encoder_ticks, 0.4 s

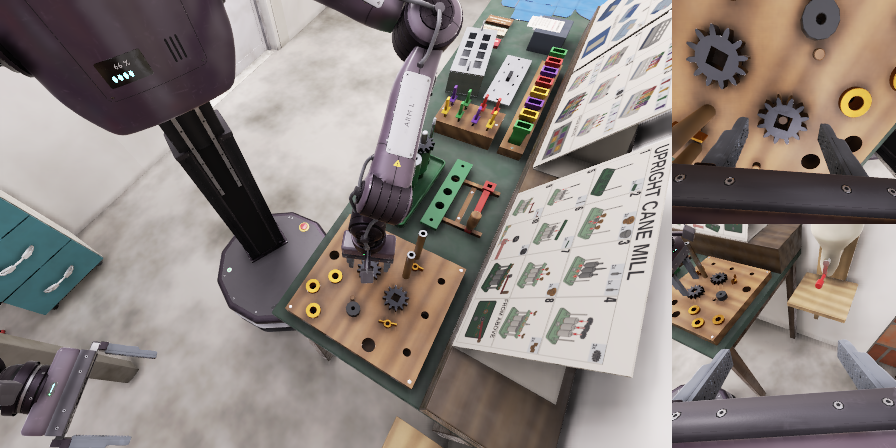R joints 52 87 -90 106 -10 23 55, 462 -284 213, 47 67 -57, 82 -57 0, 110. L joints 63 41 -101 88 -59 -19 92, 425 194 43, 0 0 -100, -67 -74 0, 72. Torso joints 828. Base. Camera 680 18 766, -47 20 -86, 53 84 -9
2637,3038,1023,3259,1936,2312,2673,110,2761,2509,898,3047,1371,1828,3093,72,828,0,0,2048

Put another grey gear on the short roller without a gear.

2637,3038,1023,3259,1936,2312,2673,110,2742,2497,892,3013,1399,1828,3070,72,828,0,0,2048
